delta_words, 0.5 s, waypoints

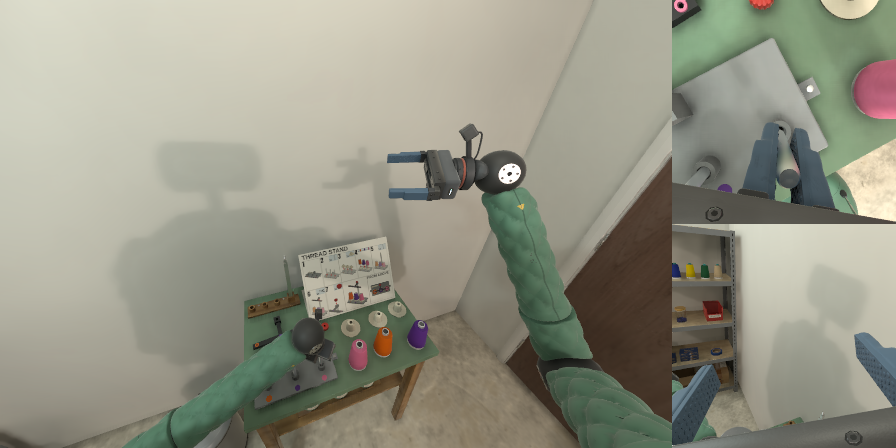R 126 173 473, -99 7 15, 12 -31 94, 110. L -52 780 409, 11 95 28, 93 0 -37, 11. Camera 886, 0 54 84, 100 0 0

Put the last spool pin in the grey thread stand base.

R right 0 L right 1 down 21 tipaway 0 close 11
